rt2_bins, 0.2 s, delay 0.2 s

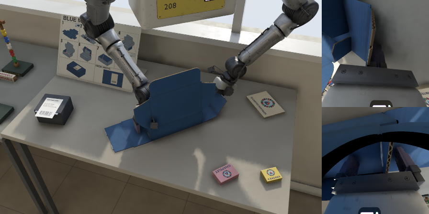R -13 -125 797, 0 -1 -100, 13 -99 1, 94. L -48 191 813, 5 -47 -88, -10 88 -47, 0. Base. Camera 896 -341 1778, -70 21 -69, 30 95 -2

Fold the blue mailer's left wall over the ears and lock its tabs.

0 128 128 128 128 128 128 1 129 118 141 132 129 128 146 128 128 128
